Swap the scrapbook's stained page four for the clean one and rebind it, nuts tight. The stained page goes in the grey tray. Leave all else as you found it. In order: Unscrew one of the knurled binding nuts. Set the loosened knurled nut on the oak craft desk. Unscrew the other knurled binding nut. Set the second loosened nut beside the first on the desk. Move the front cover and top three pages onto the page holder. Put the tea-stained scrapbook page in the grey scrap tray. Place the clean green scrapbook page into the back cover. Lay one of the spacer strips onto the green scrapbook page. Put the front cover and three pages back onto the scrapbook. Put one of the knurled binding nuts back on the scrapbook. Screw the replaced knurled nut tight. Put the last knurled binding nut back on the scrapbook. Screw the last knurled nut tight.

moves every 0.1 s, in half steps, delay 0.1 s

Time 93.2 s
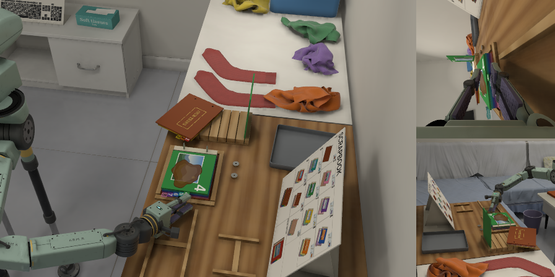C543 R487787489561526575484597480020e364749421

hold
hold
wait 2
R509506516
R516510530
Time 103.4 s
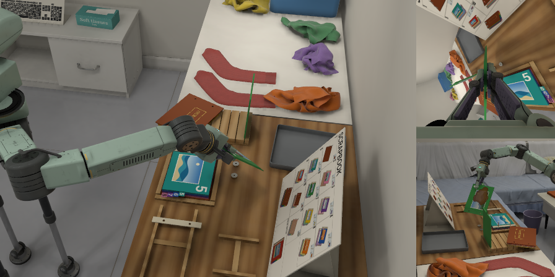C543 R522740500550573547443568455004e410701440

R560498586500522500500e568506550
R561500581499524498500e563494559
R567506573499526498500e564500563
R570512567500528496500e560502565
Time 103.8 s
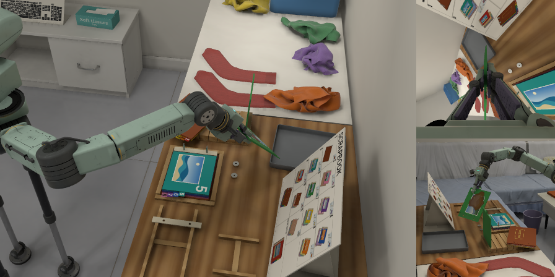C543 R535740518556573538436568464004e424702452

R571518560502528495500e559514564
R570524551501530493500e553514565
R571530539501532493500
R573534534502534490500
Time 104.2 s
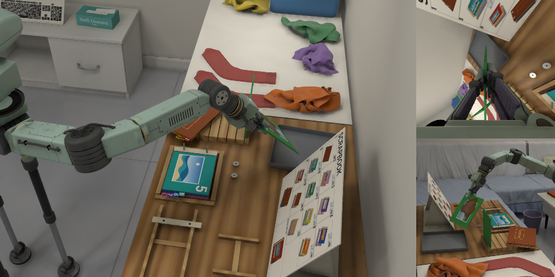C543 R550744530565571526432570478004e436704466

R572534529501532488500
R573536531501532488500
R575538530502534490500
R576538532502534490500
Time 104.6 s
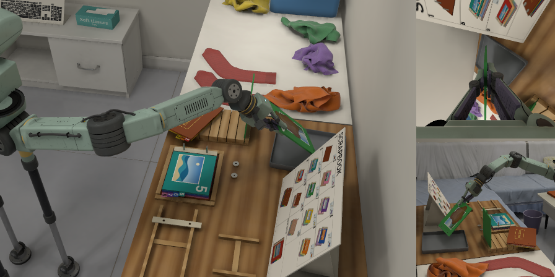C543 R565752536574566511434575495004e445708484

R574536533500532491500
R562528526500526491500
R547522520500520491500
R524512507499512494500
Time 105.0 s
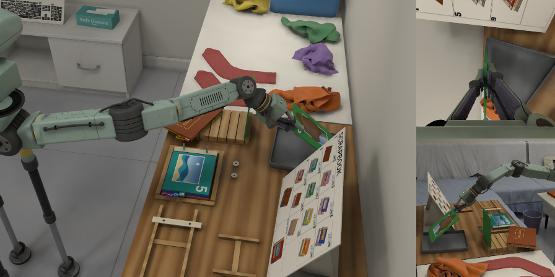C543 R580759543578562495438578508004e451718507

hold
hold
hold
hold
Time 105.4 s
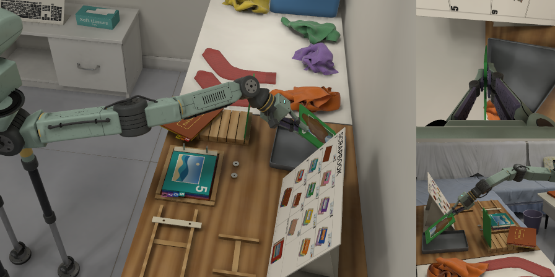C543 R581760543579561492440579510004e451719509

hold
hold
R498518501500500496500
R496536502501498493500
R496548500500498491500
